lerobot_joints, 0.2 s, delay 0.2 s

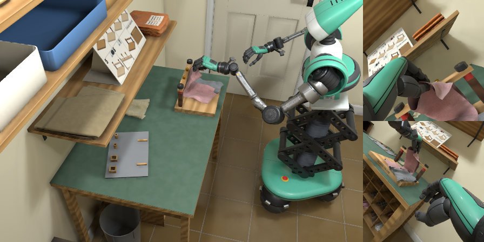R joints -52 73 32 134 4 -3 59, 440 -226 94, 49 31 -81, 69 44 58, 29, tips 15 25 124, 21 69 125, 4 69 125, -12 70 122, -27 71 109. L joints 50 19 -41 94 -23 -47 55, 714 68 198, 76 -3 -65, -64 5 -76, 0, tips 15 -39 125, 22 -52 126, 4 -51 126, -12 -47 121, -28 -49 109. Torso joints 196. Base. Camera 368 1669 1286, 19 -71 -67, -97 -26 0
{"right_j1.pos": -52.0, "right_j2.pos": 73.1, "right_j3.pos": 32.4, "right_j4.pos": 134.5, "right_j5.pos": 4.2, "right_j6.pos": -3.3, "right_j7.pos": 58.7, "right_grip.pos": 31, "right_thumb_x.pos": 15.1, "right_thumb_y.pos": 24.5, "right_thumb_z.pos": 124.3, "right_index_x.pos": 21.0, "right_index_y.pos": 68.7, "right_index_z.pos": 125.3, "right_middle_x.pos": 4.1, "right_middle_y.pos": 69.2, "right_middle_z.pos": 125.3, "right_ring_x.pos": -12.3, "right_ring_y.pos": 69.6, "right_ring_z.pos": 121.7, "right_little_x.pos": -27.5, "right_little_y.pos": 71.4, "right_little_z.pos": 108.9, "left_j1.pos": 49.6, "left_j2.pos": 18.6, "left_j3.pos": -40.5, "left_j4.pos": 94.2, "left_j5.pos": -22.6, "left_j6.pos": -46.6, "left_j7.pos": 54.9, "left_grip.pos": 0, "left_thumb_x.pos": 15.0, "left_thumb_y.pos": -38.8, "left_thumb_z.pos": 125.3, "left_index_x.pos": 21.6, "left_index_y.pos": -51.9, "left_index_z.pos": 126.1, "left_middle_x.pos": 4.0, "left_middle_y.pos": -50.7, "left_middle_z.pos": 125.9, "left_ring_x.pos": -12.1, "left_ring_y.pos": -47.2, "left_ring_z.pos": 121.3, "left_little_x.pos": -27.8, "left_little_y.pos": -48.9, "left_little_z.pos": 109.2, "t1.pos": 196.1, "forward.pos": 0.0, "left.pos": 0.0, "turn_left.pos": 0.0}

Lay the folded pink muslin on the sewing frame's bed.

{"right_j1.pos": -51.8, "right_j2.pos": 73.1, "right_j3.pos": 32.2, "right_j4.pos": 134.5, "right_j5.pos": 4.1, "right_j6.pos": -3.3, "right_j7.pos": 58.7, "right_grip.pos": 31, "right_thumb_x.pos": 15.0, "right_thumb_y.pos": 24.1, "right_thumb_z.pos": 124.3, "right_index_x.pos": 21.0, "right_index_y.pos": 68.6, "right_index_z.pos": 125.3, "right_middle_x.pos": 4.0, "right_middle_y.pos": 69.6, "right_middle_z.pos": 125.2, "right_ring_x.pos": -12.3, "right_ring_y.pos": 69.9, "right_ring_z.pos": 121.7, "right_little_x.pos": -27.4, "right_little_y.pos": 71.4, "right_little_z.pos": 108.9, "left_j1.pos": 43.8, "left_j2.pos": 21.5, "left_j3.pos": -40.3, "left_j4.pos": 97.7, "left_j5.pos": -27.9, "left_j6.pos": -42.1, "left_j7.pos": 59.3, "left_grip.pos": 0, "left_thumb_x.pos": 17.7, "left_thumb_y.pos": -62.5, "left_thumb_z.pos": 115.5, "left_index_x.pos": 19.7, "left_index_y.pos": -37.4, "left_index_z.pos": 119.8, "left_middle_x.pos": 4.4, "left_middle_y.pos": -44.7, "left_middle_z.pos": 123.0, "left_ring_x.pos": -12.1, "left_ring_y.pos": -47.2, "left_ring_z.pos": 121.3, "left_little_x.pos": -27.8, "left_little_y.pos": -49.6, "left_little_z.pos": 109.1, "t1.pos": 196.4, "forward.pos": 0.1, "left.pos": 0.1, "turn_left.pos": 0.0}
